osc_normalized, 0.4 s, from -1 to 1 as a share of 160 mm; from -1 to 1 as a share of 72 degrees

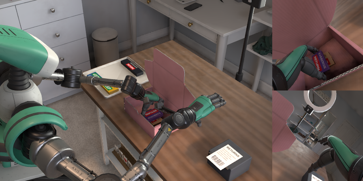R 670 -291 217, 63 13 -76, 74 16 65, 96, tips 15 -12 123, 21 106 124, 4 106 125, -13 107 122, -28 104 102. L 584 -19 38, 0 -1 -100, -100 -8 0, 95, tips 14 7 124, 24 -103 125, 6 -102 125, -10 -42 58, -22 -41 52. Base. Camera 13 -1014 1042, 36 71 -60, 88 -47 -3

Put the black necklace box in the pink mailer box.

[0.000, 0.000, 0.000, 0.000, 0.000, 0.000, -1.00, 0.000, 0.000, 0.000, 0.000, 0.000, 0.000, 0.000, 0.000, 0.000, 0.000, 0.000, 0.000, 0.000, 0.000, 0.000, -0.004, 0.002, 0.122, 0.000, 0.000, 0.000, -1.00, 0.000, 0.000, 0.000, 0.000, 0.006, 0.002, 0.000, 0.006, 0.000, 0.000, 0.004, 0.024, 0.004, 0.008, 0.022, 0.000, 0.000, 0.000]
